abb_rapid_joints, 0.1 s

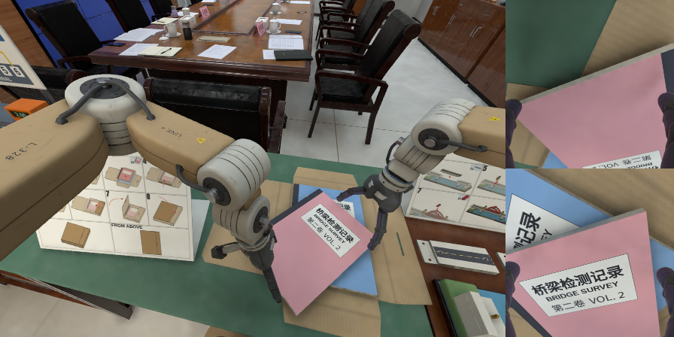R joints 96 19 -114 71 -64 23 -63, 451 -186 60, -10 20 -97, -89 -45 0, 126, tips 0 -75 146, 0 73 147. L joints 90 4 -100 114 -72 -14 45, 290 25 64, 9 -20 -98, 89 45 -1, 126, tips 0 74 147, 0 -74 147. Torso joints 496. Base. Head 13 46. Camera 102 16 566, 68 15 -72, 22 -98 0
T_ROB_R: MoveAbsJ [96.1,19.2,-114.1,70.5,-64.1,23.1,-62.6], vmax, fine, tool0;
T_ROB_R: g_MoveTo 126.1;
T_ROB_R: Set_thumb [0.0,-74.9,145.7];
T_ROB_R: Set_index [0.0,72.8,146.8];
T_ROB_L: MoveAbsJ [90.2,3.9,-100.5,114.3,-71.8,-14.2,45.4], vmax, fine, tool0;
T_ROB_L: g_MoveTo 126.1;
T_ROB_L: Set_thumb [0.0,73.9,146.7];
T_ROB_L: Set_index [0.0,-74.1,146.5];
Set_torso [495.5];
Set_base [0.0,0.0,0.0];
Set_head [12.5,45.8];

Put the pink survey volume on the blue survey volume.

T_ROB_R: MoveAbsJ [94.2,27.2,-106.1,90.9,-65.5,10.3,-36.0], vmax, fine, tool0;
T_ROB_R: Set_index [0.0,73.6,146.4];
T_ROB_L: MoveAbsJ [91.4,7.2,-101.0,105.7,-67.4,-7.1,18.0], vmax, fine, tool0;
T_ROB_L: Set_thumb [0.0,74.1,146.6];
T_ROB_L: Set_index [0.0,-74.5,146.2];
Set_torso [494.2];
Set_base [0.0,-0.1,0.0];
Set_head [12.4,45.8];
